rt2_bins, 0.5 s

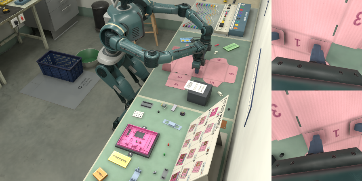R 559 -74 20, 0 17 -99, 0 99 17, 0. L 561 63 21, 0 -18 -98, 1 98 -18, 0. Base. Camera 791 -1419 1082, -34 66 -67, 91 40 -6

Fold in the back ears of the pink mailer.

0 128 98 160 118 128 128 255 128 158 160 141 128 129 114 128 128 128
